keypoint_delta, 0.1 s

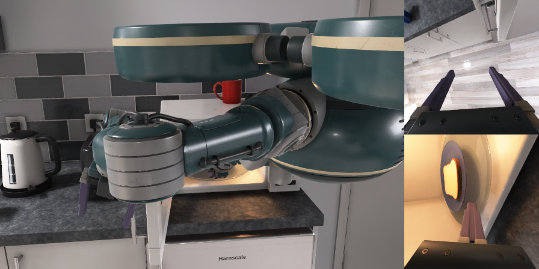R 26 502 1223, -22 59 78, 16 81 -57, 0. L -202 356 654, -29 89 34, 95 31 0, 80. Camera 1479, 0 27 96, 100 1 0

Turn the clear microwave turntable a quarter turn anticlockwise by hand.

R520503500533502505529502504 L500500499
